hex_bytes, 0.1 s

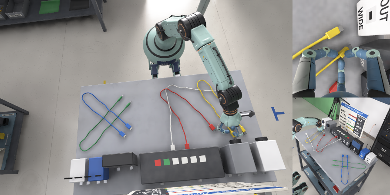R 374 940 190, 26 84 -47, -56 -27 -79, 20, tips 0 -19 133, 15 9 132, -15 9 132. Base. Camera 948, -6 92 39, 100 7 0

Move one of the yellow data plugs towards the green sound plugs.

8098047F4800800800DB7800800800800800800800800800800800800
